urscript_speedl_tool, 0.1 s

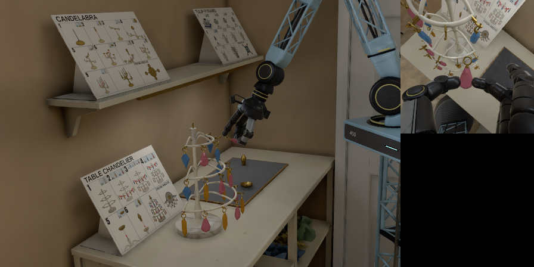R 116 476 1656, -46 89 -5, -14 -2 99, 22, tips 0 -26 158, 30 95 176, 0 19 161, -30 102 174. Base. Camera 788, -1 26 97, 100 5 0

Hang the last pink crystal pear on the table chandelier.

speedl(in_tool([0.049, -0.084, -0.024, 0.06, 0.09, -0.11]), a=5)
rq_move(244)
set_thumb([0.000, 0.000, 0.000])
set_index([0.000, 0.000, 0.000])
set_middle([0.000, 0.000, 0.000])
set_ring([0.000, 0.000, 0.000])
set_base([0.000, 0.000, 0.00])
